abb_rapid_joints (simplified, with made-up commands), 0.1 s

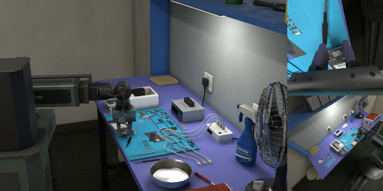R joints 90 18 18 0 -90 84, 49 -437 39, 0 0 -100, -11 99 0, 34. Torso joints 512. Camera -1409 -453 762, 93 -4 -36, -5 -100 -1
MoveAbsJ [90.1,18.4,18.4,0.0,-90.0,83.8], v10, fine, tool0;
g_MoveTo 34.2;
Set_torso [512.4];

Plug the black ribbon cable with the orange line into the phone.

MoveAbsJ [90.5,19.2,19.2,0.2,-89.0,82.8], v40, fine, tool0;
